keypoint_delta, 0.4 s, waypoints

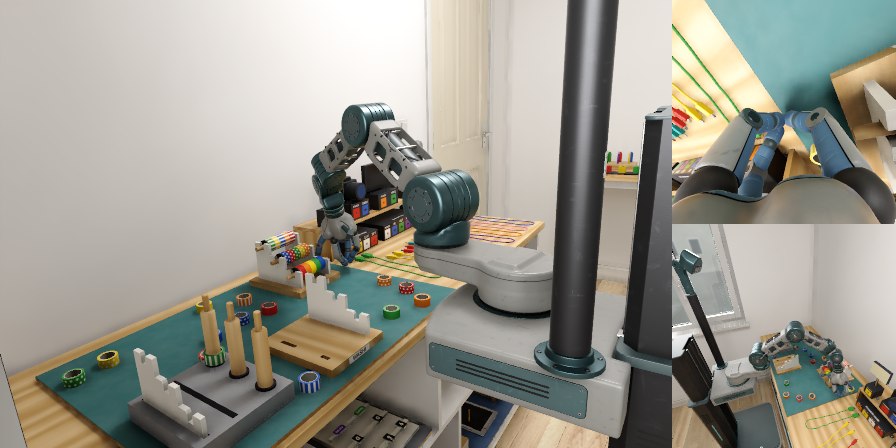R -2 472 1356, 15 96 25, -92 4 40, 91, tips 0 -10 158, 12 0 159, 0 100 155, -13 0 159. Base. Camera 1294, -2 26 97, 100 7 0

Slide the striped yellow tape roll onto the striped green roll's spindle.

R539504470493496502521503489t500500500i497500498m500484506r503500498 B500500500
